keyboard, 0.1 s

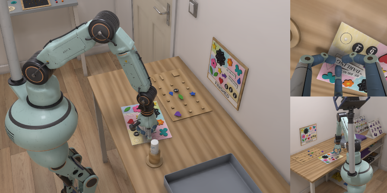R 2 1148 1058, 0 100 0, -17 0 99, 18, tips 0 -16 132, 15 8 132, -16 8 132. Base. Camera 1968, -1 65 76, 100 1 0

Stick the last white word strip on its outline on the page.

> r1 x15
